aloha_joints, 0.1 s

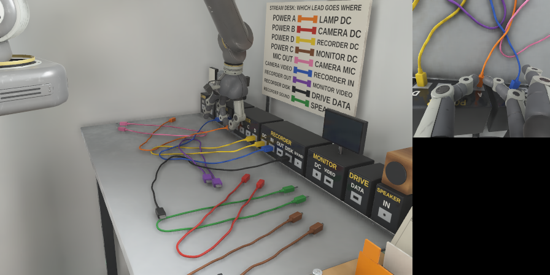R joints 25 57 28 88 -35 44 -83, 688 -22 911, 7 15 -99, 17 97 16, 7, tips 0 -17 175, 30 95 176, 0 13 177, -30 95 176. Torso joints 879. Base. Camera -112 -824 1267, 62 71 -34, 75 -66 0
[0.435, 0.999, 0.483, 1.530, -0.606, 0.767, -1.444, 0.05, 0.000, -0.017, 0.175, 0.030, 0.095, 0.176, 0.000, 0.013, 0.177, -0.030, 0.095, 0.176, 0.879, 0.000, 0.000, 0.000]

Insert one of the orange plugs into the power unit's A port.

[0.439, 1.012, 0.489, 1.508, -0.612, 0.771, -1.469, 0.00, 0.000, 0.003, 0.166, 0.030, 0.095, 0.177, 0.000, -0.016, 0.162, -0.030, 0.095, 0.176, 0.879, 0.000, 0.000, 0.000]
